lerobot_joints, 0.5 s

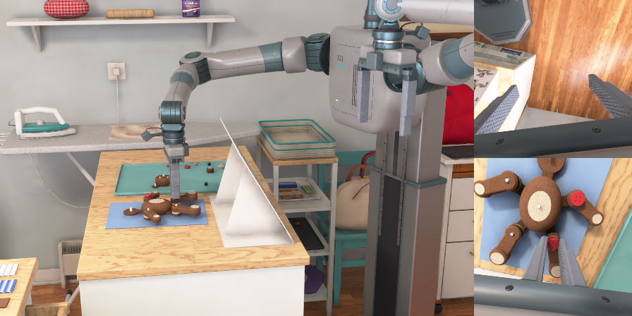R joints 80 43 -98 99 -100 77 73, 607 -250 50, 0 0 -100, -27 -96 0, 21. L joints -5 112 23 120 -62 93 -144, 407 456 398, 0 0 -100, 0 100 0, 128. Torso joints 800. Base. Camera 1360 1517 736, -46 -84 -29, -87 48 -1
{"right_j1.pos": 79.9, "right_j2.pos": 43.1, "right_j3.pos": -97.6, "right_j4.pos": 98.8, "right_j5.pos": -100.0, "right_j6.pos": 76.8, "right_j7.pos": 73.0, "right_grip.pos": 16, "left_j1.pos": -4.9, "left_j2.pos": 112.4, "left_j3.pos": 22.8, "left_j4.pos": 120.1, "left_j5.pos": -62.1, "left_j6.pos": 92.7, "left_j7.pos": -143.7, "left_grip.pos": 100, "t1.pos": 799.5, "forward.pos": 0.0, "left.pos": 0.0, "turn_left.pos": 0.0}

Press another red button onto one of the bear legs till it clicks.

{"right_j1.pos": 79.6, "right_j2.pos": 43.1, "right_j3.pos": -97.6, "right_j4.pos": 98.7, "right_j5.pos": -100.4, "right_j6.pos": 76.4, "right_j7.pos": 73.1, "right_grip.pos": 0, "left_j1.pos": -4.9, "left_j2.pos": 112.4, "left_j3.pos": 22.7, "left_j4.pos": 120.2, "left_j5.pos": -62.1, "left_j6.pos": 92.8, "left_j7.pos": -143.7, "left_grip.pos": 100, "t1.pos": 799.6, "forward.pos": 0.0, "left.pos": 0.1, "turn_left.pos": 0.0}
